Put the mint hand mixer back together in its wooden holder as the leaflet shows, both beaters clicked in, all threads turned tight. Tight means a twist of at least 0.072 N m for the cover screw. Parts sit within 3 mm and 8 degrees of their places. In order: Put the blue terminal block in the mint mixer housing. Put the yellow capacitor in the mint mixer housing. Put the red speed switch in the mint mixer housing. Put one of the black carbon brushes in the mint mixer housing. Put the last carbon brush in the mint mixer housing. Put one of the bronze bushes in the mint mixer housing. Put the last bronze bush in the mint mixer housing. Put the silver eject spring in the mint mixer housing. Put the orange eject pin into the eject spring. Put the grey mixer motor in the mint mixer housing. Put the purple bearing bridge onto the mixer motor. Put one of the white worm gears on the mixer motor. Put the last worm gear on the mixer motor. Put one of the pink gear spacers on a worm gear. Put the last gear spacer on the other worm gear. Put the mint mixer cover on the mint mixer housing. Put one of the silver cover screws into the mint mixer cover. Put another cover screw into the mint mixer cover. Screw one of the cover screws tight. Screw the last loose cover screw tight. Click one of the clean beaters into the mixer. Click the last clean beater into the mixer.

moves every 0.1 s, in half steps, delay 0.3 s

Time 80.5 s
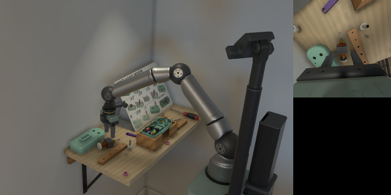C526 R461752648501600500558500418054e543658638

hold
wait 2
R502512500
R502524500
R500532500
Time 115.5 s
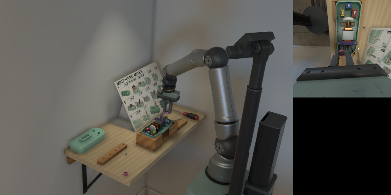C526 R536732681500600500415500553019e578628614

hold
R500510500
R500520500498500498500
R500522500
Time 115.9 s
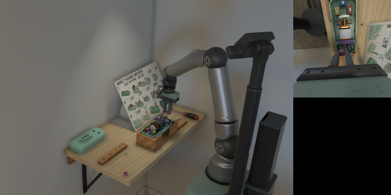C526 R536732681500600500417499556019e578628614

R500518502
R500518500
R500520500
R500520500
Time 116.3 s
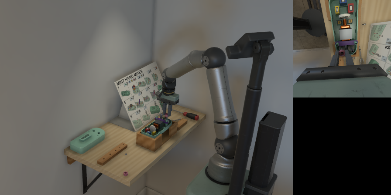C526 R536737681500600500417501556019e577629617

R500518500
R500518500
R500518500
hold
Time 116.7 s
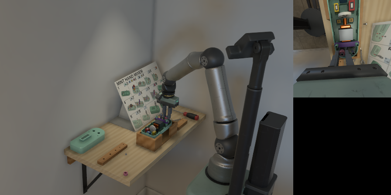C526 R536741681500600499417501556019e575630618

hold
hold
R500500500500500500510
R500500500500500500509
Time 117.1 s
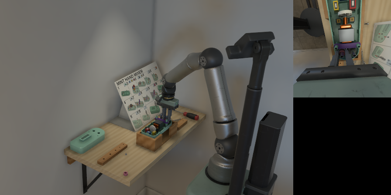C526 R536743681500600499417501556019e574631619

hold
hold
R500492500
R500474500
R500456498
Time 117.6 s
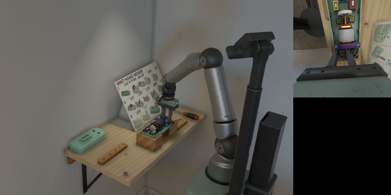C526 R536743681500600499417501556028e574631619

R500444498
R491438483500494500500
R478436459500486500500
R463448436500480500500
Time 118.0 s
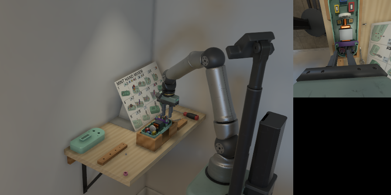C526 R536735681500600500417501556028e577629615

R456470421500474500500
R451488414500470500500
R451500412500470500500
R451510412500470500503
